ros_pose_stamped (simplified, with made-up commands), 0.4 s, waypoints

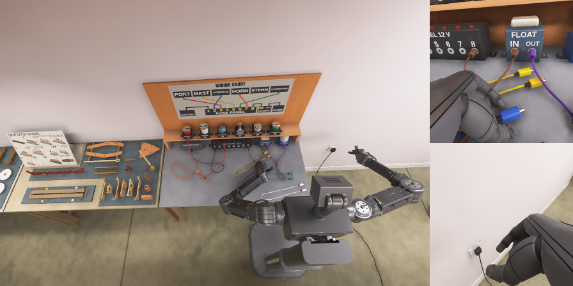R 539 -474 96, 49 32 -81, 37 -92 -14, 12, tips 13 22 105, 13 57 106, 5 36 62, -9 33 56, -18 33 50. L 501 120 13, 28 -50 -82, -87 -50 0, 15, tips 12 -20 104, 13 -59 105, 6 -36 62, -8 -34 56, -18 -33 50. Base. Camera -172 394 1538, 50 5 -87, -2 -100 -6
right_pose: {position: {x: 0.5392, y: -0.4741, z: 0.0965}, orientation: {x: -0.938, y: -0.162, z: -0.281, w: 0.123}}
right_gripper: {position: 0.0117}
right_thumb: {thumb_x: 0.0128, thumb_y: 0.0222, thumb_z: 0.1048}
right_index: {index_x: 0.0128, index_y: 0.0567, index_z: 0.1057}
right_middle: {middle_x: 0.0051, middle_y: 0.0362, middle_z: 0.0621}
right_ring: {ring_x: -0.0086, ring_y: 0.0334, ring_z: 0.0557}
right_little: {little_x: -0.0182, little_y: 0.0325, little_z: 0.0499}
left_pose: {position: {x: 0.5006, y: 0.1202, z: 0.0129}, orientation: {x: 0.826, y: -0.477, z: 0.259, w: 0.151}}
left_gripper: {position: 0.0149}
left_thumb: {thumb_x: 0.0123, thumb_y: -0.0199, thumb_z: 0.1040}
left_index: {index_x: 0.0129, index_y: -0.0586, index_z: 0.1051}
left_middle: {middle_x: 0.0057, middle_y: -0.0362, middle_z: 0.0623}
left_ring: {ring_x: -0.0079, ring_y: -0.0341, ring_z: 0.0557}
left_little: {little_x: -0.0181, little_y: -0.0329, little_z: 0.0500}
base: {forward: 0.0000, left: 0.0000, turn_left: 0.000}

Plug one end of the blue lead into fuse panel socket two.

right_pose: {position: {x: 0.5392, y: -0.4736, z: 0.0967}, orientation: {x: -0.938, y: -0.162, z: -0.282, w: 0.123}}
right_gripper: {position: 0.0118}
right_thumb: {thumb_x: 0.0130, thumb_y: 0.0222, thumb_z: 0.1049}
right_index: {index_x: 0.0127, index_y: 0.0563, index_z: 0.1057}
right_middle: {middle_x: 0.0051, middle_y: 0.0363, middle_z: 0.0618}
right_ring: {ring_x: -0.0087, ring_y: 0.0334, ring_z: 0.0557}
right_little: {little_x: -0.0180, little_y: 0.0324, little_z: 0.0498}
left_pose: {position: {x: 0.5009, y: 0.1203, z: 0.0121}, orientation: {x: 0.826, y: -0.477, z: 0.259, w: 0.151}}
left_gripper: {position: 0.0089}
left_thumb: {thumb_x: 0.0124, thumb_y: -0.0239, thumb_z: 0.1040}
left_index: {index_x: 0.0129, index_y: -0.0546, index_z: 0.1051}
left_middle: {middle_x: 0.0056, middle_y: -0.0361, middle_z: 0.0618}
left_ring: {ring_x: -0.0079, ring_y: -0.0342, ring_z: 0.0557}
left_little: {little_x: -0.0175, little_y: -0.0330, little_z: 0.0498}
base: {forward: 0.0002, left: 0.0000, turn_left: -0.001}
